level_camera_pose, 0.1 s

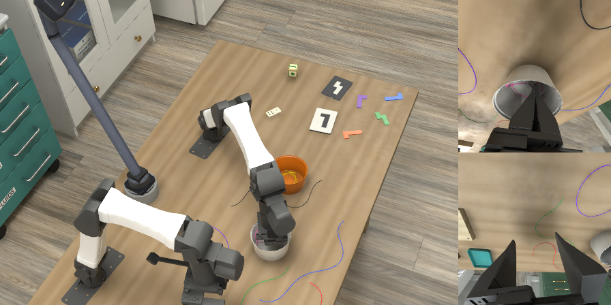R -183 1389 736, 5 100 -2, 19 1 98, 75. L 17 1473 961, 4 99 -11, 100 -3 3, 0. Camera 2318, -5 76 65, 100 7 0
R454847434505600498519501598075 L504868490504599489600497503000

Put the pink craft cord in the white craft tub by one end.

L504873490504599490600497508000
